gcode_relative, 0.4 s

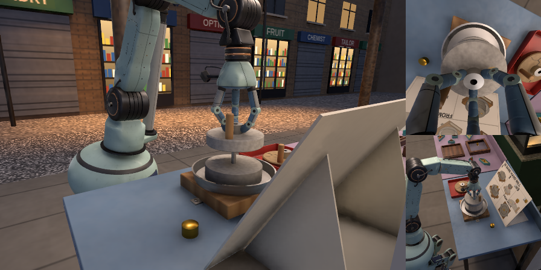R 412 -133 993, 0 1 -100, 65 76 1, 30, tips 0 -23 146, 20 12 146, -20 11 146. Base. Camera 593 -703 1118, -41 88 -24, 90 43 1

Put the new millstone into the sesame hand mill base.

G91 G1 X0.1 Y0.2 Z-3.4 A0.0 B0.0 C0.0 S15.9
